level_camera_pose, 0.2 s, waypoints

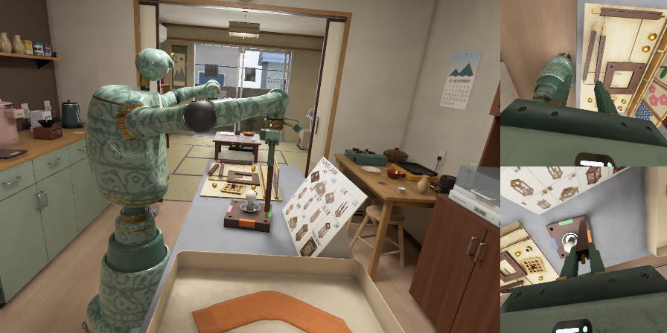R 96 285 985, 0 100 0, -12 0 -99, 19. L -201 283 1627, 0 100 -1, 99 0 -15, 42. Base. Camera 1405, 2 30 95, 100 -7 0
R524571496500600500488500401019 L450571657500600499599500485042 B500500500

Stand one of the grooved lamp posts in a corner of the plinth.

R524572497499600500489500401001
